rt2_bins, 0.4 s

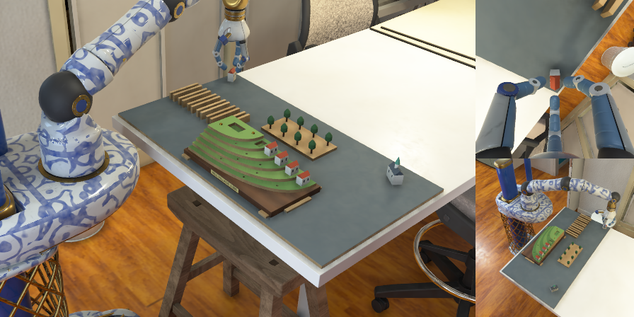R 674 164 57, 0 0 -100, -1 100 0, 33, tips 0 -25 147, 21 12 146, -21 12 146. Base. Camera -448 -1133 864, 55 62 -55, 76 -65 4

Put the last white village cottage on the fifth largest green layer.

0 128 128 118 127 127 129 192 128 128 128 128 128 128 128 128 128 128 128 128
